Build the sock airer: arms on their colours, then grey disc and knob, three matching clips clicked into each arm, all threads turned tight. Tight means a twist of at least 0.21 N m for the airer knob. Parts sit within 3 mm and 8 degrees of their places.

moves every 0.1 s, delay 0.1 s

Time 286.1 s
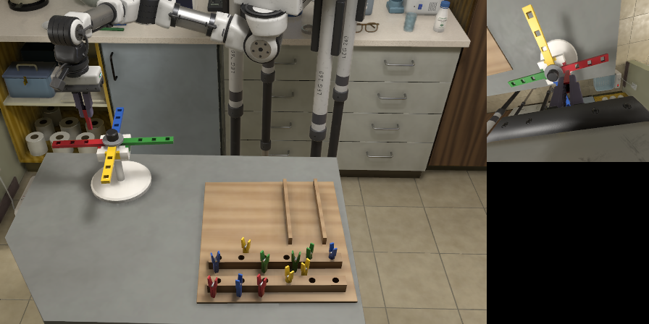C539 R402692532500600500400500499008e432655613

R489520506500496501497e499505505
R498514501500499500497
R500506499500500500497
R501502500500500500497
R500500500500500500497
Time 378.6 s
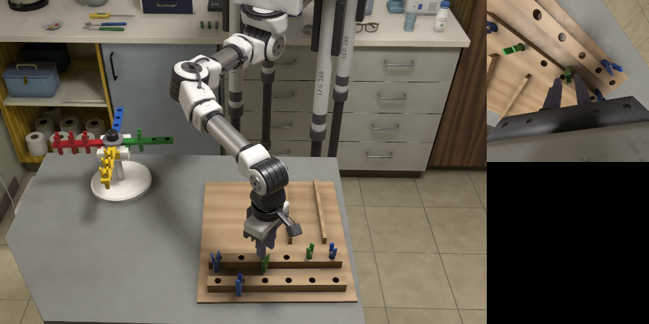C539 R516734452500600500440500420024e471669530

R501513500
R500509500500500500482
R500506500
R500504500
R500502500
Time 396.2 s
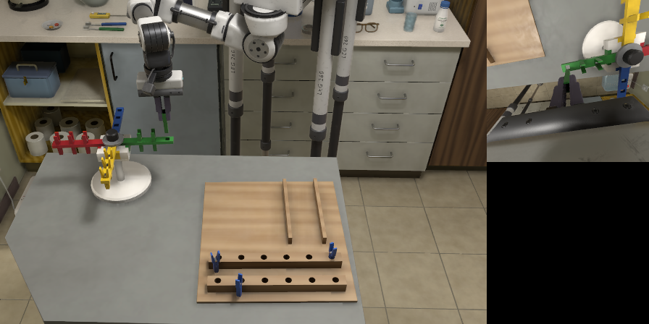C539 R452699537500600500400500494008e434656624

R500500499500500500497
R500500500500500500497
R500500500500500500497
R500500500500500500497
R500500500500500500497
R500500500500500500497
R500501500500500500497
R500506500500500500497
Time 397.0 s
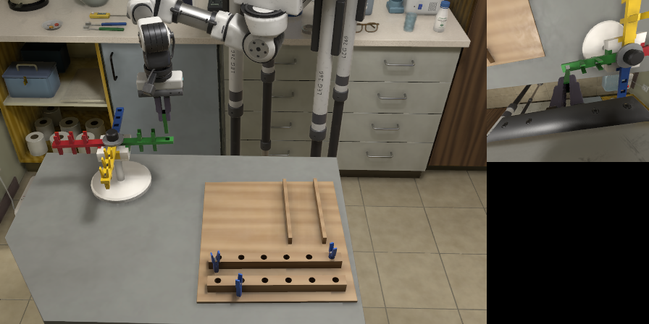C539 R452699537500600500400500494008e434656624

R501511500500501500497
R501513500500501500497
R500511500500500500497
R500510500500500500497
R500508500500500500497
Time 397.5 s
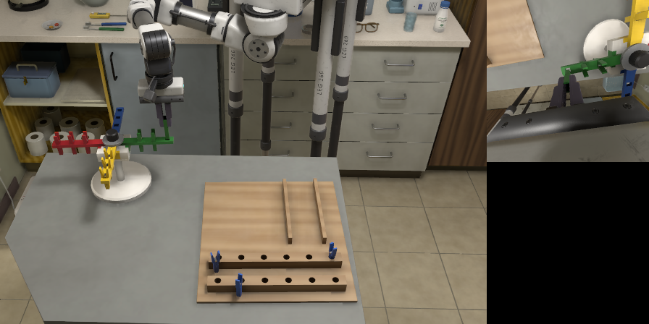C539 R452704537500600500400500494008e433658624

R500504500500500500497
R500501500500500500497
R500500500500500500497
R500500500500500500497
R500501500500500500497
R500507501500500500497
R500513502500499500497
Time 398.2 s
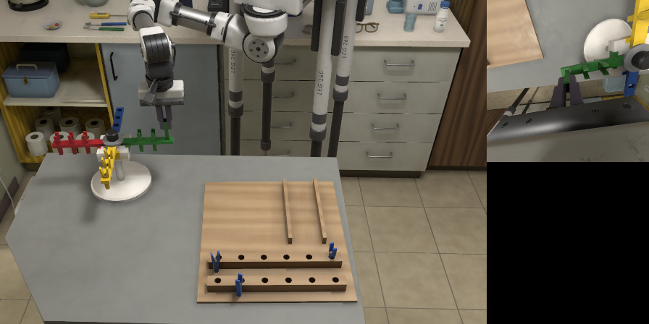C539 R453706537500600500400500495008e433659624

R500516502500499500497
R500516502501500500497
R500515501501500500497
R500512500501500500497
R500510499500500500497
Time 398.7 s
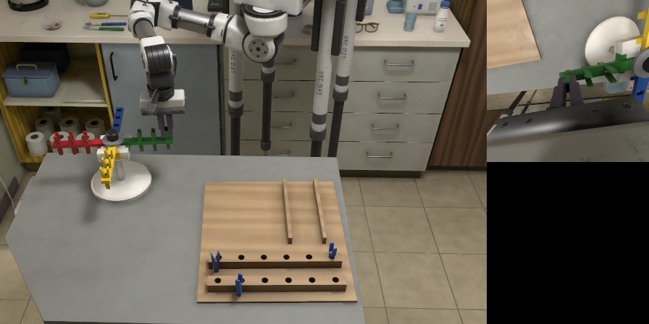C539 R452714537500600500400500494008e432662625

R500510500500500500497
R500510500500500500497
R500510500501500500497
R500510500501500499497
R500510500501500499497
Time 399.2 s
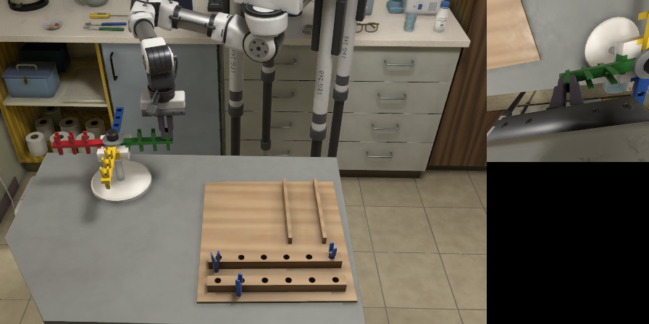C539 R452714537499600500400499494008e432663624

R500509500500500499497
R500504500
R500498500501500499497
R500496500501500500497
R500496500500500500497
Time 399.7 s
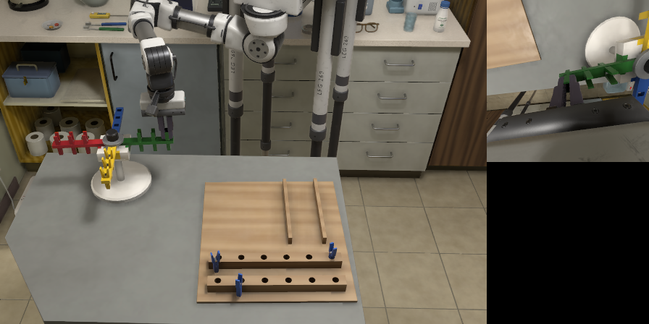C539 R452714537500600500400500494008e432663624

hold
hold
R500498500500500500516
R500499500
hold
hold
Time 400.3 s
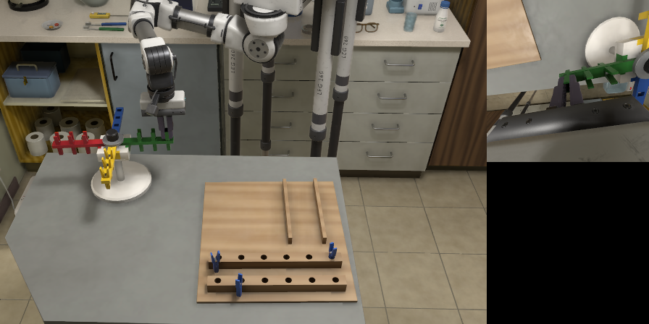C539 R452714537500600500400500494010e432663625

hold
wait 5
R501501500
hold
hold
hold
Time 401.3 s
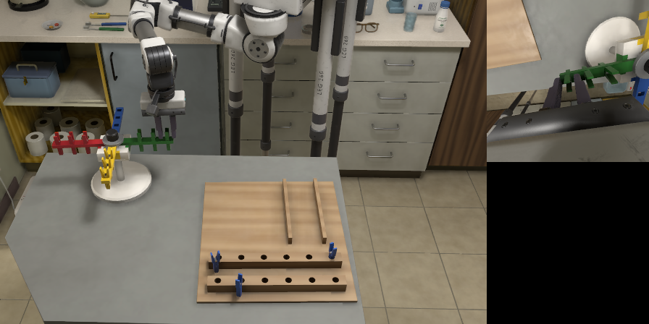C539 R453714537500600500400500494024e432662625

R500491500
R501480499
R506467495500499500500
R514461489500498500500
R525465480500497500500
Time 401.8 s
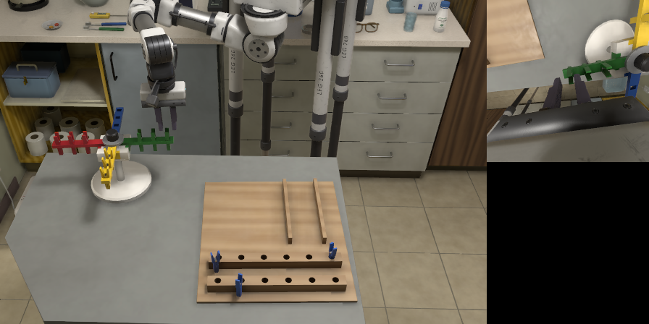C539 R454704536500600500400500493024e433659623

R535475473500497500500
R542488469500497500500
R544497467500498500500
R544505467500497500500
R544508467500497500500
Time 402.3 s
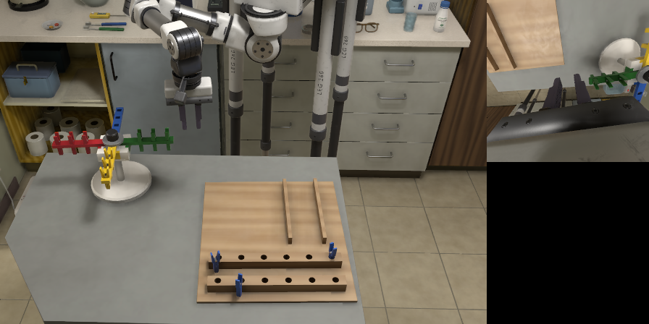C539 R473696521500600500401500488024e434649604

R544512467500497500500
R543513467500498500500
R543515467500498500500
R543514468500497500500
R543514468499497499500e519507451
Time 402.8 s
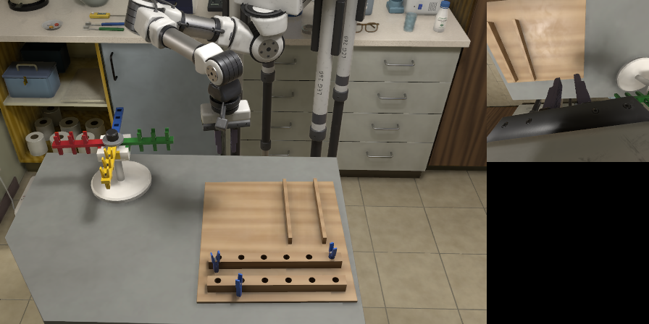C539 R496702504499600501401500483024e440646577

R543514468499497499500
R543515468499497500500
R543515467
R543515468500498500500
R542515468500497500500
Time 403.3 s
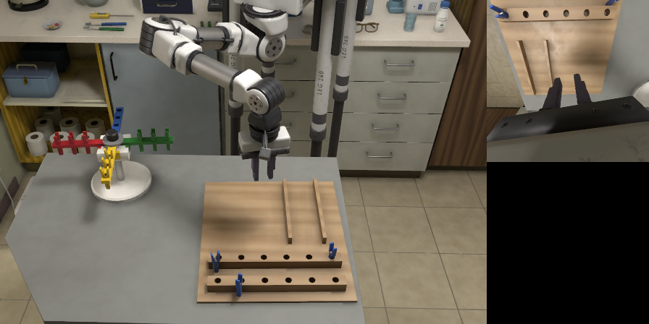C539 R518709488500600500402500479024e452649553

R542514468500497500500
R543514468499497500500
R543514468499497500500
R543515468499497500500
R542517468
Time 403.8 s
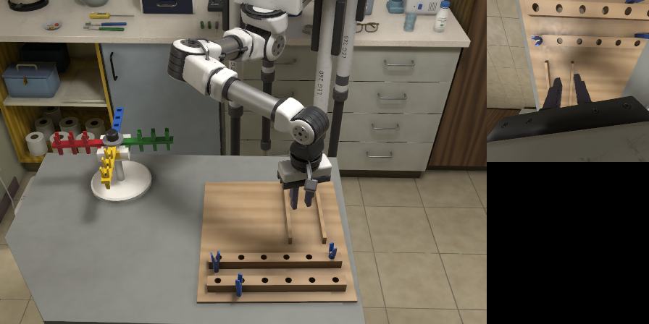C539 R540717471500600501404500474024e471654533

R541519469499498500500
R534523474499497500500
R525527481500497500500
R512524490
R504518496499499499500
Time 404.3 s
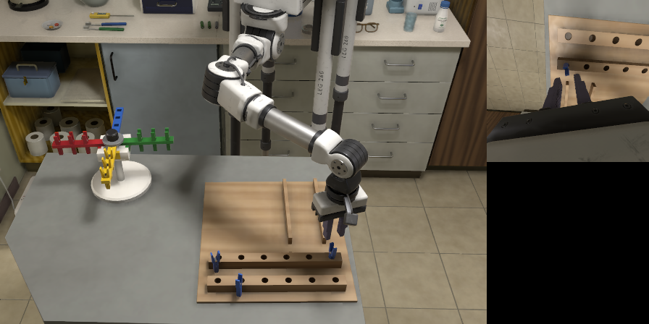C539 R557728458499600501405500470024e492663521

R500509499
hold
hold
hold
R499508501500499500500
R499515502500498500500
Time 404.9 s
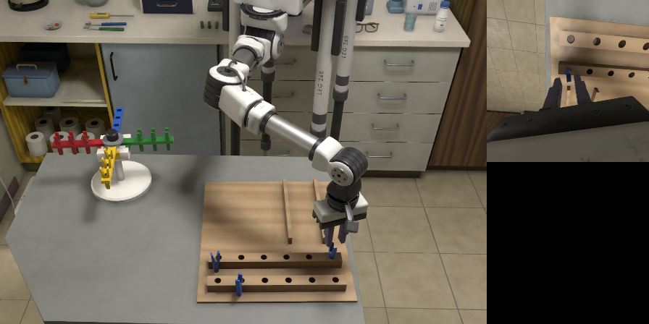C539 R557731458500600500405500469024e493665520

R499520502
R500517500500499500500
R500513500
R500509500500500500482
R500506500
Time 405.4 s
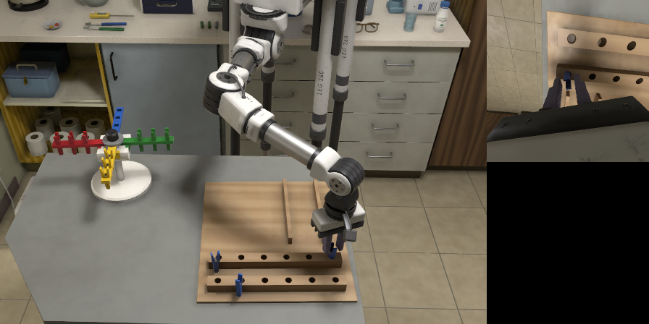C539 R557739458500600500406500467024e492669520

R500504500
hold
hold
hold
hold
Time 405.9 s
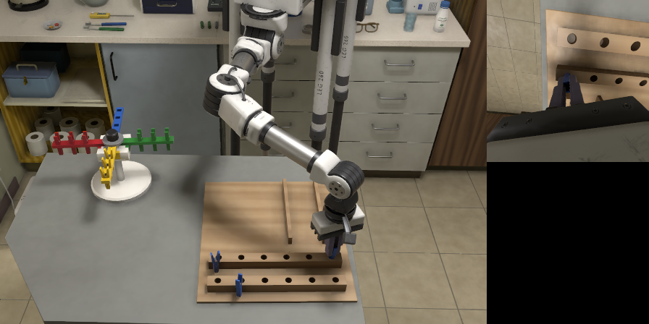C539 R557741458500600500406500467009e492670520

hold
R500500500500500500497
R500500500500500500497
R500500500500500500497
R500500500500500500497
R500495500500500500497
R500486500500500500497
R499473500500498500497
R497460501500493500497
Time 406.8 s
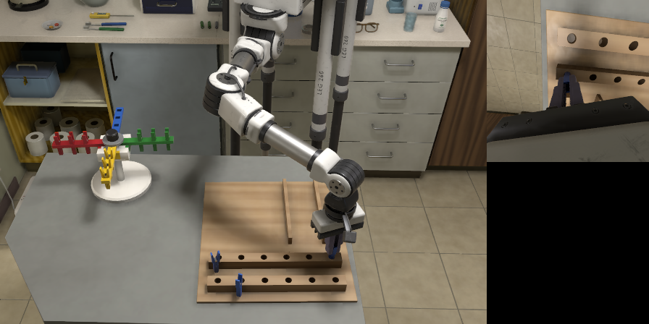C539 R557739458500600500406500467008e492669520

R491452505500490500497
R483451511500489500497
R474455517500490500497
R467461521501489500497
R461468525501489500497
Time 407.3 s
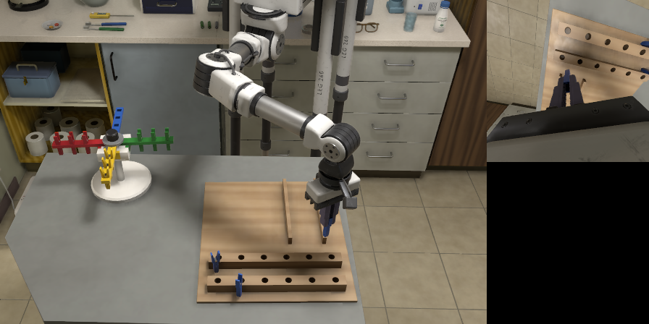C539 R551717462500600499412500453008e485657525

R458475527501489500497
R456480529501490500500
R455484529501490499500
R454487530500489499500
R453490530500489500500e461501537
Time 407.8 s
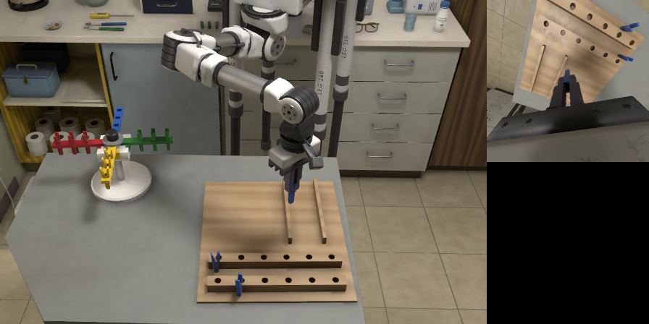C539 R529704476500600500422500437008e465650539

R453492531500489500500
R453494530501489500500
R453494530501489500500
R453494531501489500500
R454494531500490500500
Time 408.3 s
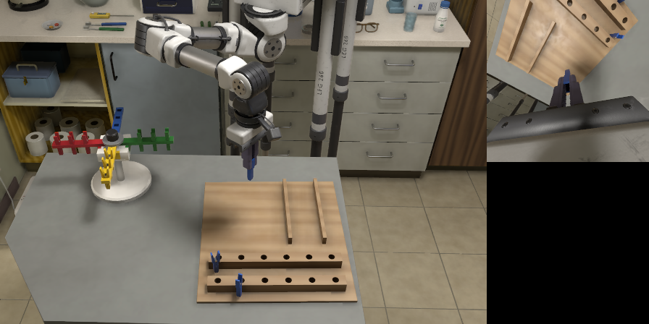C539 R505700492500600500436500423008e446651560

R453494531500490500500
R453494530501489500500
R453494530501489500497
R454494531500489500497e488502548
R453494531500490500500e492495551
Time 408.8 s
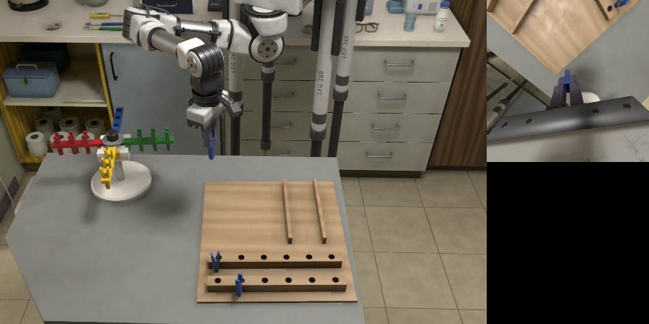C539 R481697508500600500452500412008e435655584

R453493531500489500500e495497548
R453493531500489500500e498497548
R453494531500489500500e502494546
R453494530500490500500e503497542
R454494530500489500497e505496539
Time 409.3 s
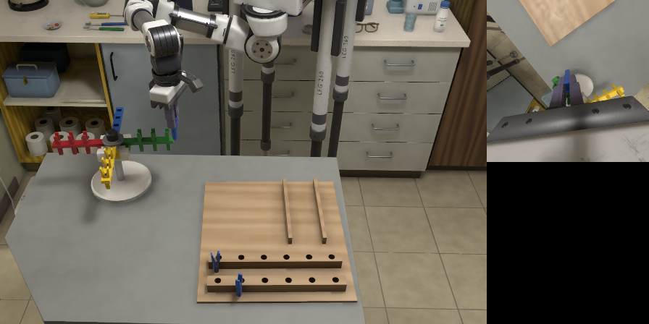C539 R457693524500600499470500405008e433653609

R453494530500489500497e507494537
R453494531501489501497e507497533
R453494531500489501497e506502529
R454497531500489500497e509496528
R453501531500489500500e509496526
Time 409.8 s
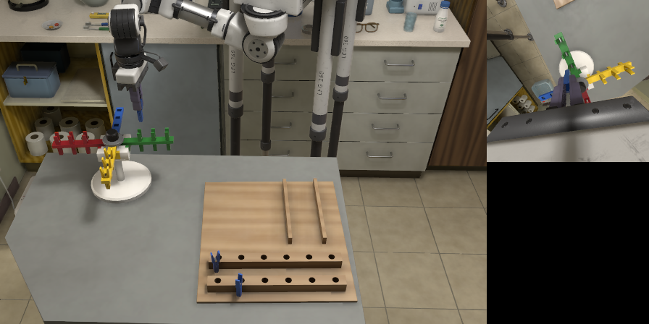C539 R433690540500600500488500401008e436653627

R458509528500489500497
R467519522500489500497
R479524514500492501497
R490520506500496501497
R498513501500499501497
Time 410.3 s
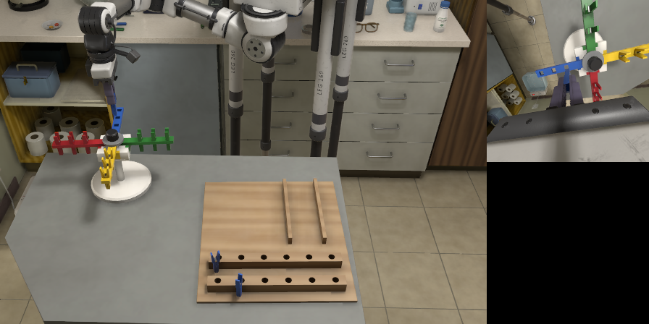C539 R415696552501600500506500400008e438656637

hold
R500502500500500500500
R500500500
hold
hold
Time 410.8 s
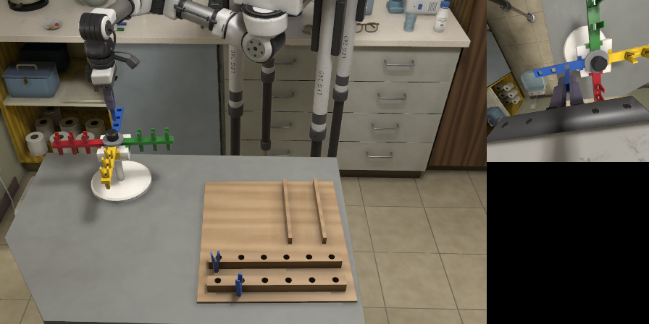C539 R414700552500600500508500400008e437658638

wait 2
R501506501
R501511501
R500513501
R500512501
R500510501500501500500
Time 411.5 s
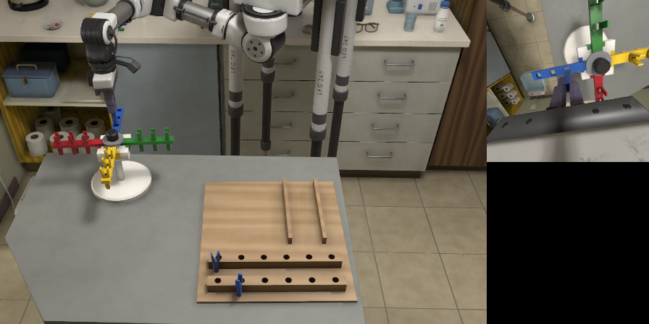C539 R414704553500600500508500400008e437660639

R500508500
hold
hold
hold
R500507500
R500513500
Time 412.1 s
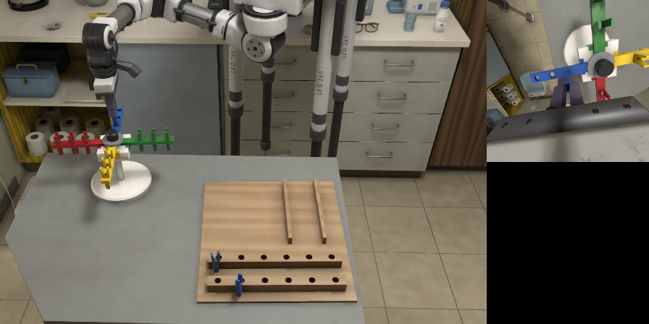C539 R414706553500600500507500400008e437662639

R500517500
R500516500
R500514500
R500512500
R500510500
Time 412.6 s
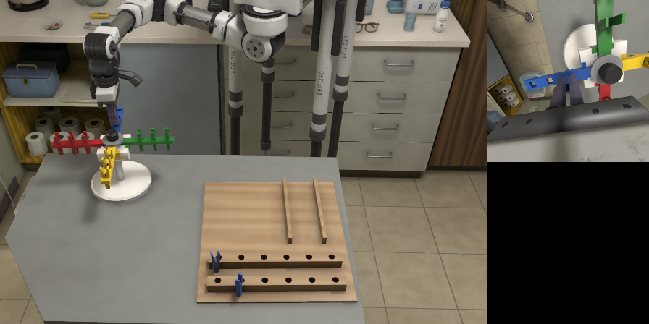C539 R414714553500600500507500400008e437665640

R500513500
R500513500
hold
hold
R500505500
R500499500
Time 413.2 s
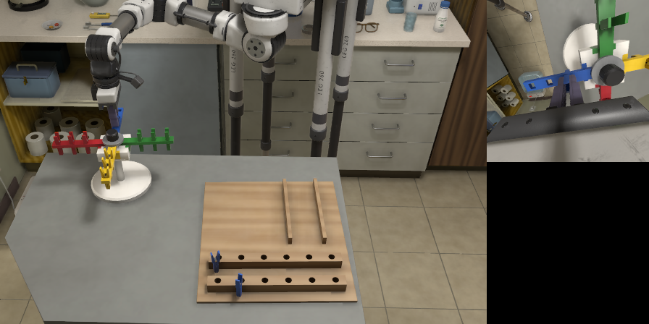C539 R414714553499600499507499400008e437666640

R500498500
R500497500
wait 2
R500499500500500499516
hold
R500500500
hold
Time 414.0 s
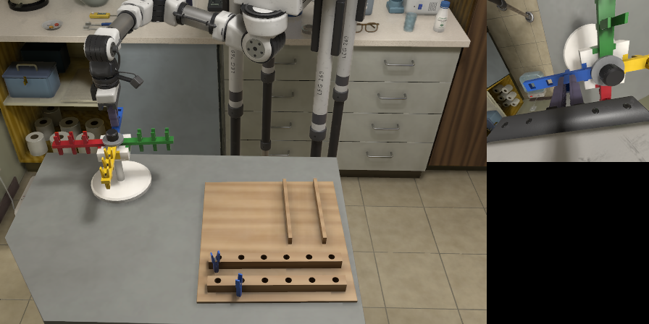C539 R414714553500600500507500400008e437665640

hold
R500500500500500500500
hold
hold
R501491500
R501480499
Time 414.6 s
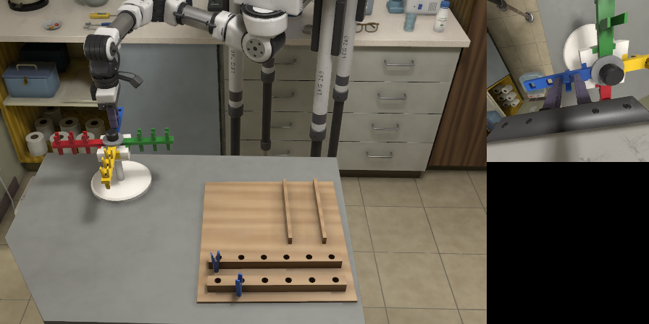C539 R414714553500600500507500400024e437665640

R505468493500499500500
R510462485500498500500
R519465473500497500500
R527475463500497500500
R532489456500497500500
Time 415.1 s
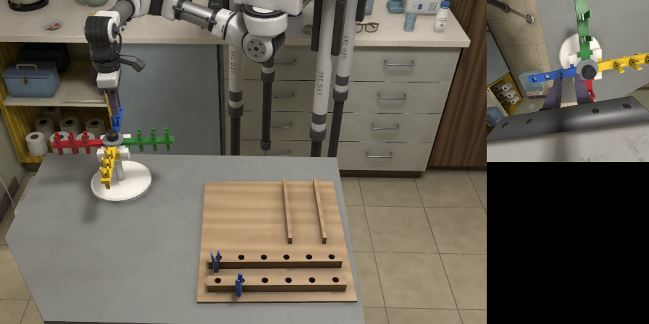C539 R420698545500600500510500400024e436657634

R533499454500497500500
R534506454500497500500
R534510454500497500500
R533513454500497500500
R532515454500497500500
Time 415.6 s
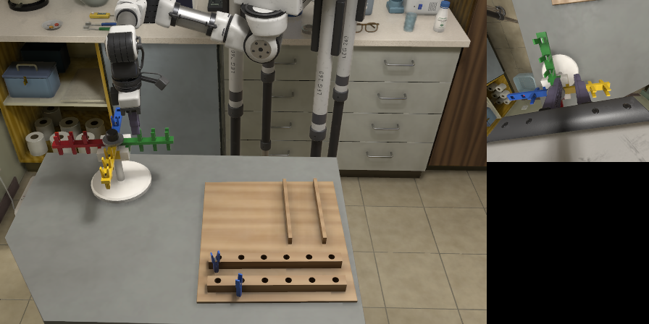C539 R437699522500600500515500401024e433654613

R532516455500497500500
R533516455499497500500
R533516456499497500500
R533516456500497500500
R532516455500497500500
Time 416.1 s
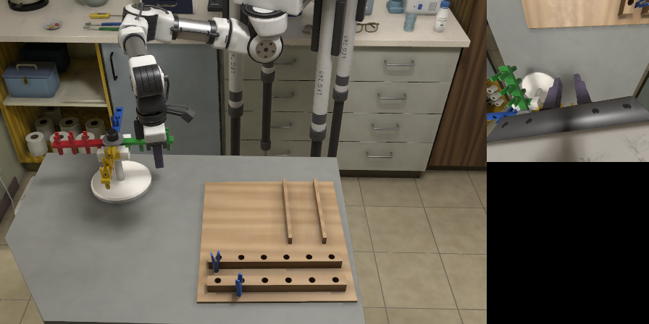C539 R454707499500600500520500402024e433656588

R533515455500497500500
R533515455499497500500
R533516455499497500500
R532516455499497500500
R532516456
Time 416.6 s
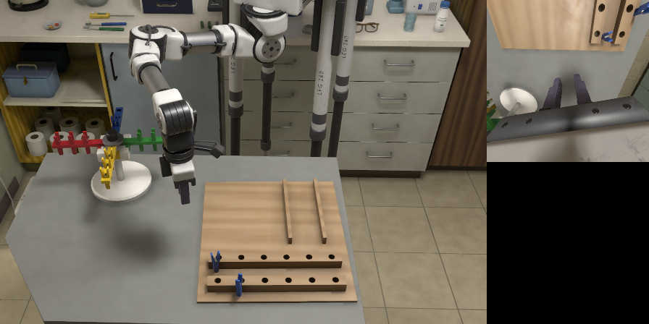C539 R470715475500600500525500403024e442660563

R532517456500497500500
R531520458500497500500
R525524465499497500500
R518528475499497501500
R509524487
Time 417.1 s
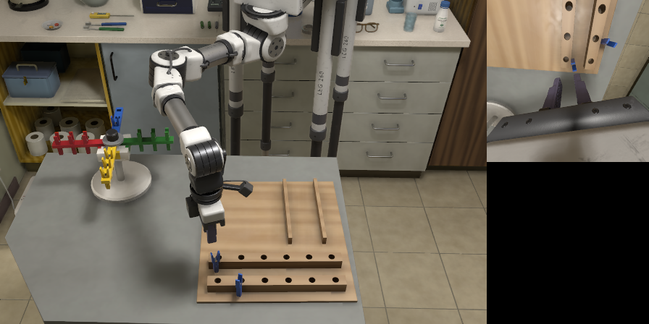C539 R485725455500600500530500405024e457666542

R503518495
R499509499
hold
R500501501
hold
